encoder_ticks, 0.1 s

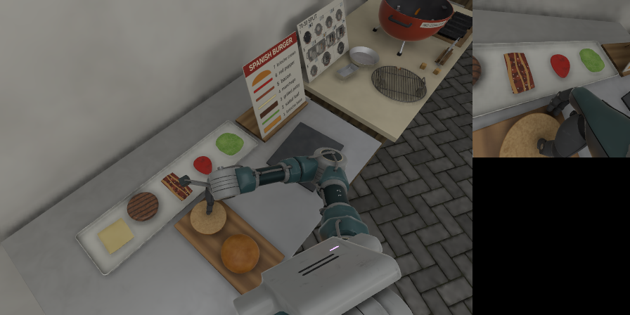R joints 55 50 -63 126 49 -100 110, 455 -121 39, -10 32 -94, 72 -63 -29, 50, tips 15 14 124, 24 79 125, 6 80 125, -10 40 66, -21 39 60. Torso joints 678. Base. Camera 127 94 878, 40 -40 -83, -66 -75 4
2674,2613,1332,3482,2606,908,3304,50,15,14,124,24,79,125,6,80,125,-10,40,66,-21,39,60,678,0,0,2048

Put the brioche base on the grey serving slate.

2671,2613,1330,3481,2601,911,3303,50,15,14,124,24,79,125,6,80,125,-10,40,65,-21,39,60,678,0,0,2048
